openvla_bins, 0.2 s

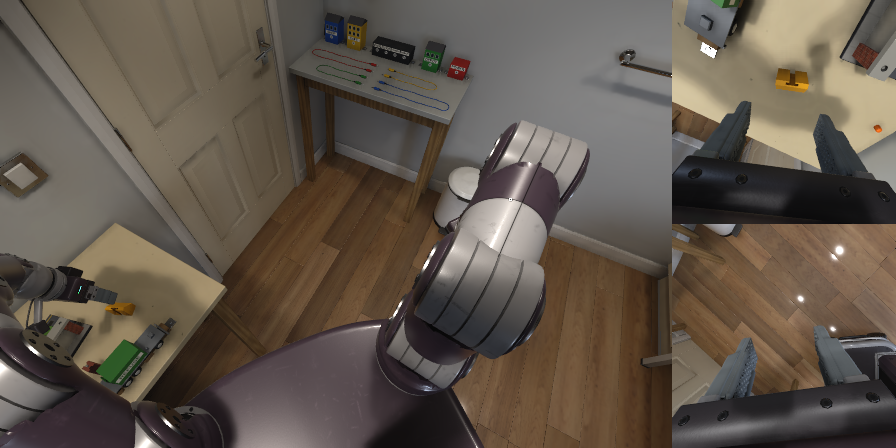R 315 64 825, 15 32 93, 39 85 -36, 64. L -587 177 776, 4 38 92, -100 -7 7, 70. Base. Camera 883, 0 -55 -84

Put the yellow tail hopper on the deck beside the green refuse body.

128 128 128 128 128 128 173 124 133 151 124 123 122 190 128 128 128
